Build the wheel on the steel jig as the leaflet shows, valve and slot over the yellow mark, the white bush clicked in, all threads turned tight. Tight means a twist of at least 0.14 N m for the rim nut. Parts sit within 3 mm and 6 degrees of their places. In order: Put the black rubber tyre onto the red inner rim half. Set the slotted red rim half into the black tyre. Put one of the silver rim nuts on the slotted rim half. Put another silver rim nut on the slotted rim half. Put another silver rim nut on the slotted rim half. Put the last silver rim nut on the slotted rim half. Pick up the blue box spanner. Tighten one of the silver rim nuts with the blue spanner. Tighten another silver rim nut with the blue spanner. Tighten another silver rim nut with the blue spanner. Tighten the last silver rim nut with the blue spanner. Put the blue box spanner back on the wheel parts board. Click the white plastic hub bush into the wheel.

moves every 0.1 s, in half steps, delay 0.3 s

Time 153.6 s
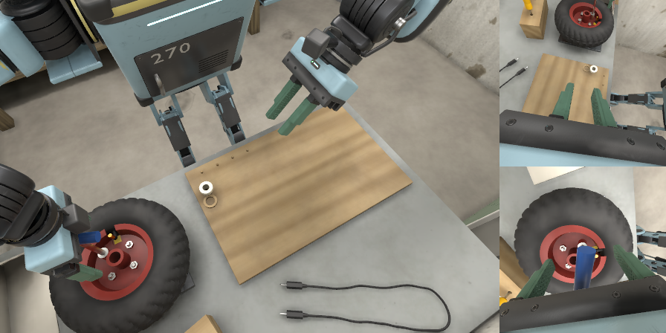C560 R425626279499600501439499579096e353579303 L507601324440573468452499588030e589580399

R500500500500384500500e500498500
R500500500500384500500
R500500500498384500500
R498500500500384500500
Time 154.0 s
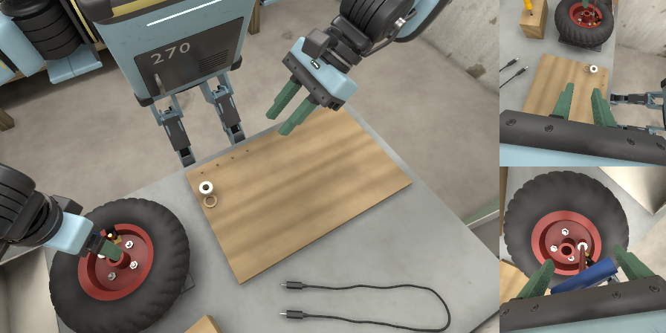C560 R425626279499600501400499504096e353580303 L507601324440573468452499588030e589580399

R498500500500384500500e498498502
R500500500500384500500
R502500500500384500500
R500502500500384500500
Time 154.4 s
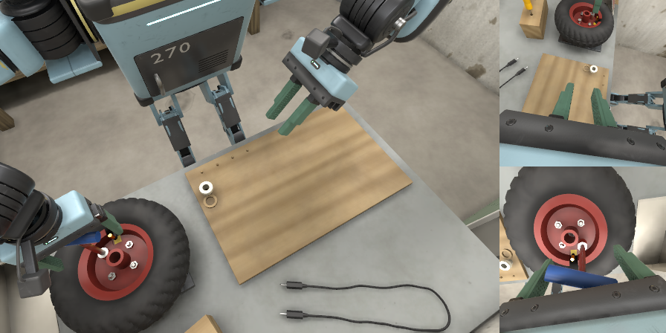C560 R425626279499600500432500427096e353580303 L507601324440573468452499588030e589580399

R500500500498382500500e500500500
R500500500498384500500
R500498500500384500500
R500498500500384500500e500498500
